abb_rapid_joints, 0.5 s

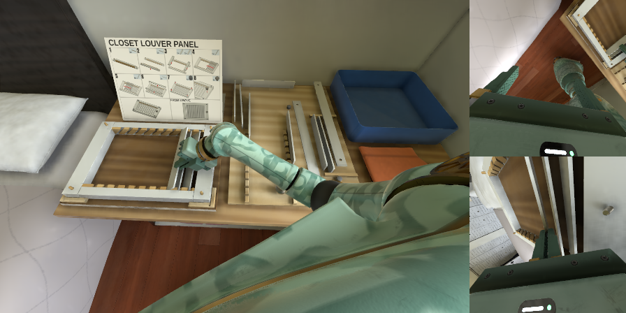R joints 22 15 -30 94 65 -69 75, 494 -32 851, 37 64 -67, -33 -58 -74, 4. L joints 117 -23 77 100 -64 -135 -32, 392 413 1248, 0 0 -100, 0 -100 0, 110. Torso joints 369. Base. Head -28 56. Camera 118 -33 1393, 49 -26 -83, -47 -88 0
T_ROB_R: MoveAbsJ [21.7,14.5,-30.2,94.3,64.8,-69.5,75.3], vmax, fine, tool0;
T_ROB_R: g_MoveTo 3.7;
T_ROB_L: MoveAbsJ [116.9,-23.1,77.2,99.9,-63.6,-135.2,-32.1], vmax, fine, tool0;
T_ROB_L: g_MoveTo 110.0;
Set_torso [368.9];
Set_base [0.0,0.0,0.0];
Set_head [-27.9,56.1];

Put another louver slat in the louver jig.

T_ROB_R: MoveAbsJ [22.9,12.2,-31.0,89.8,63.6,-67.1,73.0], vmax, fine, tool0;
T_ROB_R: g_MoveTo 18.7;
Set_base [0.0,-0.1,0.0];
